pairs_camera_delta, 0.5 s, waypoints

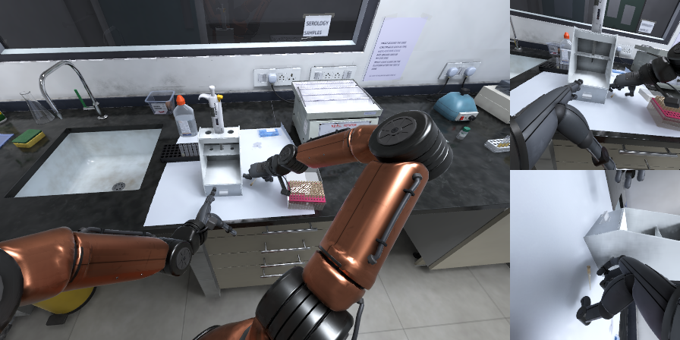R 13 36 816, 4 35 93, -99 -11 8, 30, tips 13 10 91, 13 69 92, 5 37 63, -9 33 55. L -72 120 635, 76 12 64, 44 63 -64, 81, tips -3 22 95, 23 -124 78, 3 -129 86, -14 -117 87. Camera 613, 0 -71 -70

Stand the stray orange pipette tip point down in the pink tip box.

R: position x=-1 y=+4 z=+9 thumb thumb_x=+0 thumb_y=+0 thumb_z=+0 index index_x=+0 index_y=+0 index_z=+0 middle middle_x=+0 middle_y=+0 middle_z=+0 ring ring_x=+0 ring_y=+0 ring_z=+0 | L: position x=+0 y=+0 z=+0 thumb thumb_x=+0 thumb_y=+1 thumb_z=-1 index index_x=+0 index_y=+1 index_z=+0 middle middle_x=+0 middle_y=+1 middle_z=+1 ring ring_x=+0 ring_y=+0 ring_z=+0
